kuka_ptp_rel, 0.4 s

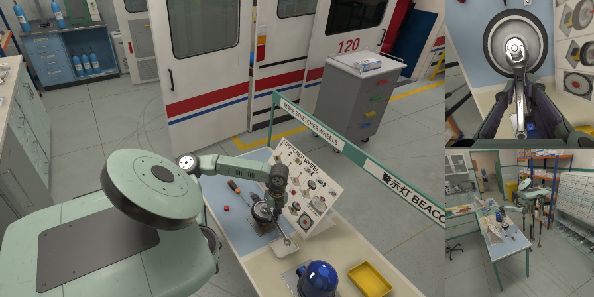R joints -79 109 76 120 67 92 -123, 607 103 133, 1 0 -100, 98 -17 1, 19. Torso joints 593. Base. Camera 90 -477 1102, 34 71 -62, 90 -44 -1

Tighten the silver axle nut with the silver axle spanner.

PTP_REL {A1 -1.49, A2 -0.79, A3 -0.27, A4 -0.36, A5 0.22, A6 0.66, A7 3.59}
GRIP(0.5)
